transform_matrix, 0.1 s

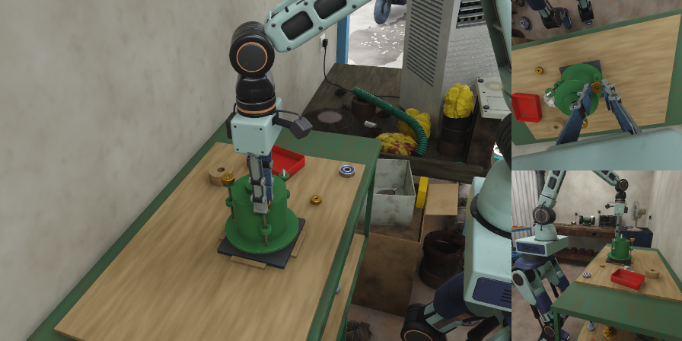R 464 150 177, 0 0 -100, -8 100 0, 24. Base. Camera 203 735 683, 35 -75 -57, -92 -37 -7
matrix: -0.997 -0.082 0.005 0.464 -0.082 0.997 -0.003 0.150 -0.004 -0.004 -1.000 0.177; gripper: 0.024
base: 0.000 0.000 0.000

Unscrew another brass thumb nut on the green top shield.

matrix: -0.991 0.135 0.004 0.464 0.135 0.991 -0.004 0.150 -0.004 -0.004 -1.000 0.178; gripper: 0.035
